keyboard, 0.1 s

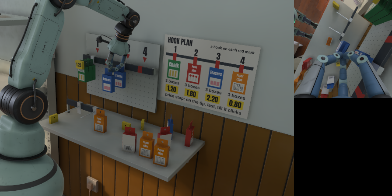R -143 333 1304, -28 94 17, 53 1 85, 0, tips 0 -9 147, 6 4 146, -6 4 146. Base. Camera 626, 2 34 94, 100 -6 0

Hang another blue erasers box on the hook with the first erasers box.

> d1 r1 w2 j1
